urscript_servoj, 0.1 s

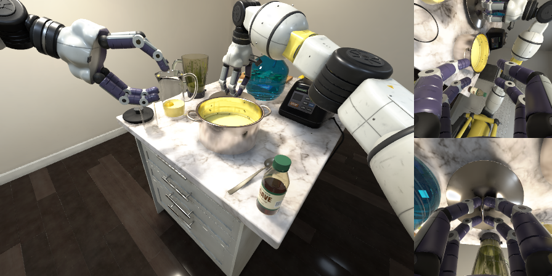R joints 106 9 -86 26 89 -96 -111, 1016 -292 85, 18 2 -98, -61 79 -10, 3, tips 29 -15 232, 29 14 232, -29 14 233, -29 -15 233. L joints 118 44 -99 94 -26 49 -51, 724 53 252, 7 -90 -44, 3 -44 90, 70, tips 29 48 234, 29 -48 234, -29 -48 235, -29 48 234. Torso joints 445. Camera 163 -14 415, 80 -13 -58, -16 -99 0
servoj([1.8459, 0.1614, -1.4986, 0.4606, 1.5467, -1.6774, -1.9339]) # right
rq_move(251) # right
set_thumb([0.029, -0.015, 0.232]) # right
set_index([0.029, 0.014, 0.232]) # right
set_middle([-0.029, 0.014, 0.233]) # right
set_ring([-0.029, -0.015, 0.233]) # right
servoj([2.0516, 0.7757, -1.7346, 1.6451, -0.4485, 0.8545, -0.8871]) # left
rq_move(166) # left
set_thumb([0.029, 0.048, 0.234]) # left
set_index([0.029, -0.048, 0.234]) # left
set_middle([-0.029, -0.048, 0.235]) # left
set_ring([-0.029, 0.048, 0.234]) # left
set_torso([0.445])

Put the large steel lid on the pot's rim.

servoj([1.8966, 0.1377, -1.4755, 0.4245, 1.5359, -1.7335, -1.9450]) # right
rq_move(255) # right
set_thumb([0.029, -0.004, 0.227]) # right
set_index([0.029, -0.003, 0.224]) # right
set_middle([-0.029, -0.005, 0.224]) # right
set_ring([-0.029, 0.004, 0.224]) # right
servoj([2.0517, 0.7767, -1.7353, 1.6467, -0.4492, 0.8531, -0.8867]) # left
rq_move(167) # left
set_middle([-0.029, -0.048, 0.234]) # left
